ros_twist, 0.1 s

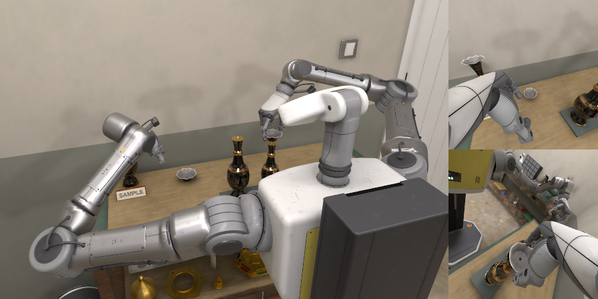R 530 -67 1054, 0 0 -100, -34 94 0, 38, tips 12 13 134, 16 86 135, 7 48 68, -11 47 60. L 530 319 1035, 0 -50 -87, -100 0 0, 30, tips 14 -19 122, 16 -83 124, 7 -47 80, -11 -44 71. Base. Camera -466 381 1593, 85 -23 -48, -27 -96 -3

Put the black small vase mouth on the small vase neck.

right_twist: {linear: {x: 0.004, y: -0.001, z: -0.035}, angular: {x: 0.00, y: 0.00, z: 0.00}}
right_gripper: {position: 0.023}
right_thumb: {thumb_x: 0.000, thumb_y: 0.000, thumb_z: 0.000}
right_index: {index_x: 0.000, index_y: 0.000, index_z: 0.000}
right_middle: {middle_x: 0.000, middle_y: 0.000, middle_z: 0.000}
right_ring: {ring_x: 0.000, ring_y: 0.000, ring_z: 0.000}
left_twist: {linear: {x: 0.000, y: 0.000, z: 0.000}, angular: {x: 0.00, y: 0.00, z: 0.00}}
left_gripper: {position: 0.030}
left_thumb: {thumb_x: 0.000, thumb_y: 0.000, thumb_z: 0.000}
left_index: {index_x: 0.000, index_y: 0.000, index_z: 0.000}
left_middle: {middle_x: 0.000, middle_y: 0.000, middle_z: 0.000}
left_ring: {ring_x: 0.000, ring_y: 0.000, ring_z: 0.000}
cmd_vel: {linear: {x: 0.000, y: 0.000}, angular: {z: 0.00}}
